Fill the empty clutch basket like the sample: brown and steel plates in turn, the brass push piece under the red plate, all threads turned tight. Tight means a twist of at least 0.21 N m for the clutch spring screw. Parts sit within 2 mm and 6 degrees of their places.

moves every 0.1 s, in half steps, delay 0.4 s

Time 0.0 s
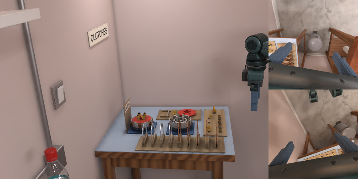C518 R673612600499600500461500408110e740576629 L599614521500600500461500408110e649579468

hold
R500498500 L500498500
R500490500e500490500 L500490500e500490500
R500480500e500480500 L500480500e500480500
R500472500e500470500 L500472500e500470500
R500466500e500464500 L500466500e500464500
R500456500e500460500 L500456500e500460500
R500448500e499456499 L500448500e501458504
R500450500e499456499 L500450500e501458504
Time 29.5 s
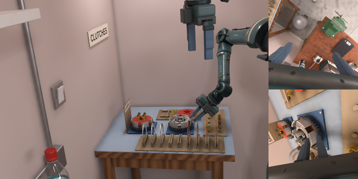C518 R556670625431570516569571485018e612579668 L541551465500600500519500402110e612516449

R503502500
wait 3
R499496501
R496492501
R494490500
R494490500
R496490501
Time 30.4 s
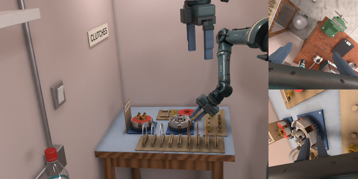C518 R557670625431570516569571485018e612579668 L541551465500600500519500402110e612516449

R496490501
R494490500
R493492501
R496500501
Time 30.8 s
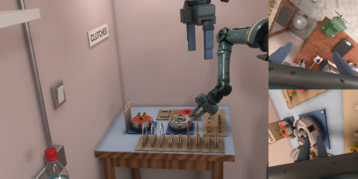C518 R556668625431570516569571485018e613578669 L541551465500600500519500402110e612516449

R499508501
R500512500
R499512501
R500512500
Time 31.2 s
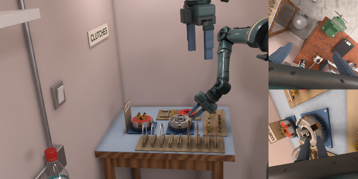C518 R555666626431570516569571485018e613578669 L541551465500600500519500402110e612516449

R501512499
R500512500
R501512501
R501510499
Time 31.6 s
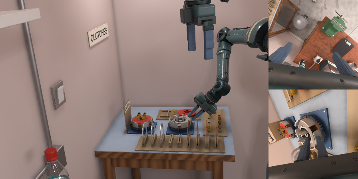C518 R554668626431570516569571485018e612579668 L541551465500600500519500402110e612516449

R501508499
R503506500
R506506500500500500500
R508502500
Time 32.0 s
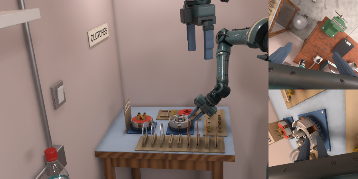C518 R555671626431570516569571485018e611580668 L541551465500600500519500402110e612516449

R510498499
R507492499
R509490498
hold
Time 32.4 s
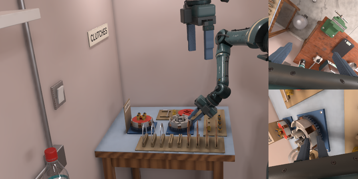C518 R555671625430570516568572486018e611581668 L541551465500600500519500402110e612516449

hold
hold
R497498506500488500500
R495496513500474500500
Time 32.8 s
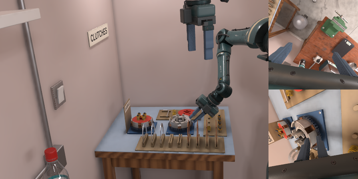C518 R557670625430570516569571486018e612580668 L541551465500600500519500402110e612516449

R494496517500468500500
R494498517499466501500
R495498515499464501500
R496498517500464500500
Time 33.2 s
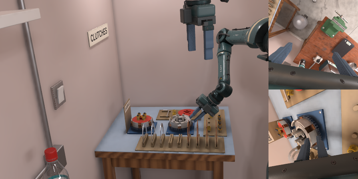C518 R556670626430570511569571490018e615577669 L541551465500600500519500402110e612516449

R496496517500464500500
R495498515500466500500
R497506511500478500500
R497514506499488499500
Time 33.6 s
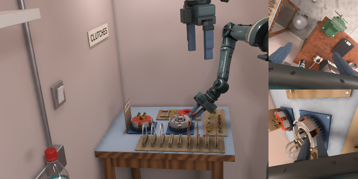C518 R555669630429570492569572508018e622571671 L541551465500600500519500402110e612516449

R496514501
R499512499
R501506499
R506502500
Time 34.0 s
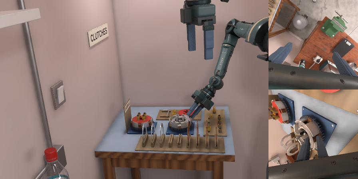C518 R554670633432570478566571523018e625570672 L541551465500600500519500402110e612516449

R510494502
R514488504e524492503 Le499500499
R508488503
hold
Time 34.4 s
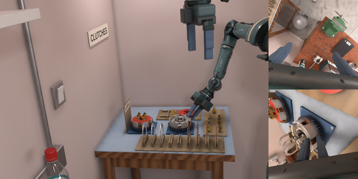C518 R554671633432570477566571523018e624570672 L541551465500600500519500402110e612516449

hold
hold
R497500497505506493500
R495500494506512486500
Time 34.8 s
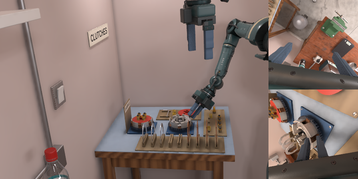C518 R556669633433570477566571523018e627569672 L541551465500600500519500402110e612516448

R495502491505514482500
R496502493505512482500
R497506494503508489500
R497510497
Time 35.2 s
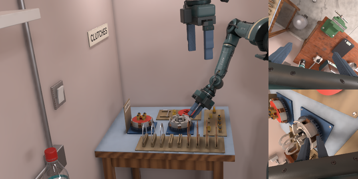C518 R555669633435574482571567522018e626569672 L541551465500600500519500402110e612516448

R499510501
R501506501
R503504500
R503504500
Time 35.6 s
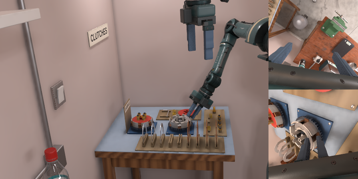C518 R554670631441579487577561518018e623570671 L541551465500600500519500402110e612516448

R503504503
R503504503
R503502500
hold
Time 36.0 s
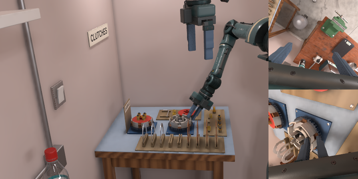C518 R555671631441579487577561518018e622570671 L541551465500600500519500402110e612516448

R504494502
R508484500
R508484500
hold
